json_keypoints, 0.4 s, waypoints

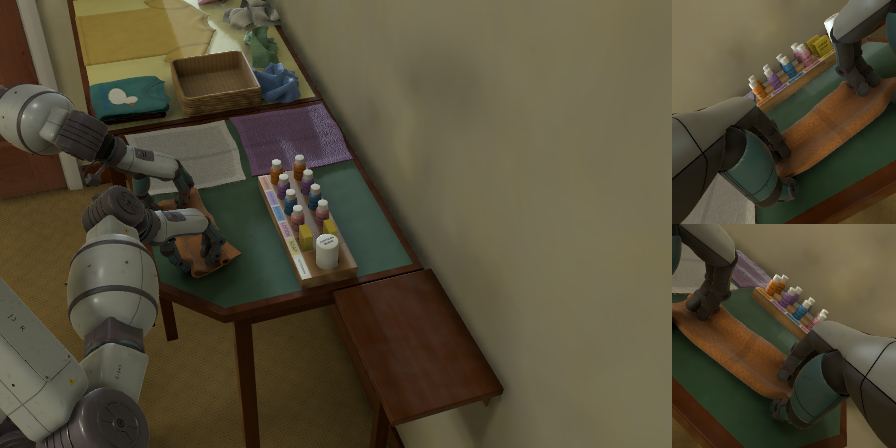R 496 -23 26, 15 1 -99, 96 25 15, 26, tips 22 35 153, 30 82 154, 6 81 154. L 475 158 25, 14 1 -99, -99 3 -14, 30, tips 21 -30 154, 30 -80 155, 6 -80 154. Base. Camera 379 -1128 1134, 26 68 -68, 94 -33 3
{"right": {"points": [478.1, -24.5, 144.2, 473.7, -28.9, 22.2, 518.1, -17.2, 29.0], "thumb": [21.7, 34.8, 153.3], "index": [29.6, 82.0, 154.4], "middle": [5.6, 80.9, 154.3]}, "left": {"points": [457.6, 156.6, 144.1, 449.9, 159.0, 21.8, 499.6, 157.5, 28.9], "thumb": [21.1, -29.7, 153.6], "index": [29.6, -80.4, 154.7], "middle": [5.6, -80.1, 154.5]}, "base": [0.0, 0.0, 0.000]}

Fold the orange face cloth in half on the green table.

{"right": {"points": [480.3, -23.3, 143.2, 485.8, -25.3, 22.1, 518.2, -16.7, 28.2], "thumb": [21.8, 41.0, 153.3], "index": [29.5, 75.6, 154.4], "middle": [5.6, 73.0, 154.2]}, "left": {"points": [459.0, 155.7, 140.6, 464.4, 158.7, 19.5, 497.8, 157.6, 25.8], "thumb": [20.9, -38.7, 153.8], "index": [29.6, -71.4, 154.8], "middle": [5.6, -72.2, 154.5]}}
